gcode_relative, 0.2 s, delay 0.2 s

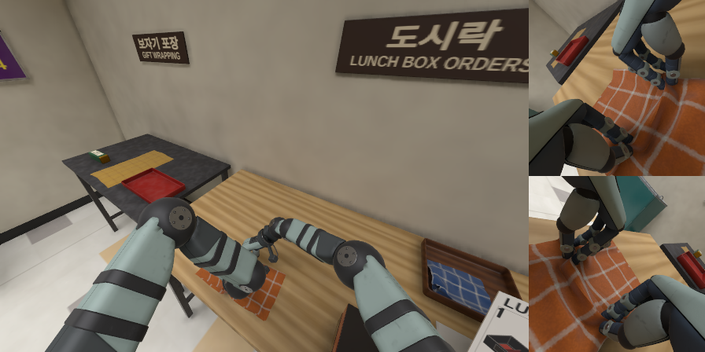R 561 87 29, -10 2 -99, 16 99 1, 3, tips 12 31 104, 18 42 105, 4 51 105, -11 40 102. L 478 132 30, 7 -7 -99, -71 -71 0, 3, tips 11 -34 104, 19 -41 105, 3 -56 104, -11 -44 102. Base. Camera 146 7 697, 83 5 -56, 7 -100 0

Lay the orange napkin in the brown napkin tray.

T1 G91 G1 X0.4 Y0.5 Z35.8 A0.0 B0.0 C0.0 S0.0
T2 G91 G1 X-0.2 Y-1.2 Z36.6 A0.0 B0.0 C0.0 S0.0
